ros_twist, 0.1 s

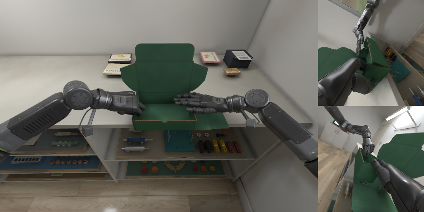R 531 -141 833, 6 51 -86, 25 82 51, 28, tips 49 105 76, 27 143 97, 5 151 105, -18 145 97, -40 121 85. L 536 93 856, 45 -17 -88, 0 98 -19, 3, tips 15 -38 123, 22 -56 125, 6 -57 124, -10 -43 58, -22 -41 52. Base. Head 0 36. Camera 159 -1 1274, 71 0 -71, 0 -100 0

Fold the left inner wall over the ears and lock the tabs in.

right_twist: {linear: {x: 0.000, y: 0.000, z: 0.000}, angular: {x: 0.00, y: 0.00, z: 0.00}}
right_gripper: {position: 0.028}
right_thumb: {thumb_x: 0.027, thumb_y: -0.001, thumb_z: -0.003}
right_index: {index_x: 0.000, index_y: 0.000, index_z: 0.000}
right_middle: {middle_x: 0.000, middle_y: 0.000, middle_z: 0.000}
right_ring: {ring_x: 0.000, ring_y: 0.000, ring_z: 0.000}
right_little: {little_x: -0.001, little_y: 0.005, little_z: 0.015}
left_twist: {linear: {x: 0.000, y: 0.004, z: -0.019}, angular: {x: -0.13, y: 0.45, z: -0.12}}
left_gripper: {position: 0.000}
left_thumb: {thumb_x: 0.000, thumb_y: 0.000, thumb_z: 0.000}
left_index: {index_x: 0.000, index_y: 0.000, index_z: 0.000}
left_middle: {middle_x: -0.001, middle_y: 0.009, middle_z: -0.006}
left_ring: {ring_x: 0.000, ring_y: 0.000, ring_z: 0.000}
left_little: {little_x: 0.000, little_y: 0.000, little_z: 0.000}
cmd_vel: {linear: {x: 0.000, y: 0.000}, angular: {z: 0.00}}
head: {pan: 0.00, tilt: 0.00}
